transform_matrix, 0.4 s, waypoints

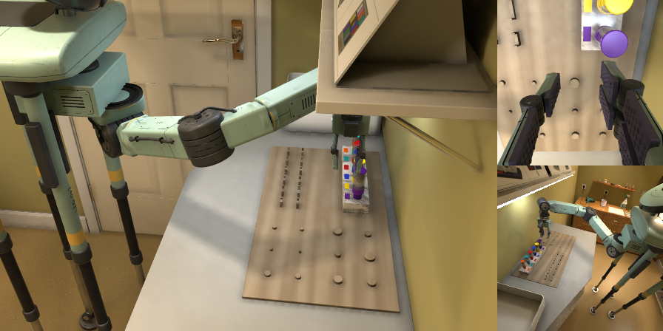R 794 6 176, 1 0 -100, 100 2 1, 41. Base. Camera 735 -1012 868, -15 81 -57, 99 16 -3
matrix: -0.019 1.000 0.012 0.794 1.000 0.019 -0.001 0.006 -0.002 0.012 -1.000 0.176; gripper: 0.041
base: 0.000 0.000 0.000

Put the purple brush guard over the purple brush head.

matrix: -0.019 1.000 0.006 0.759 1.000 0.019 -0.001 -0.022 -0.001 0.006 -1.000 0.192
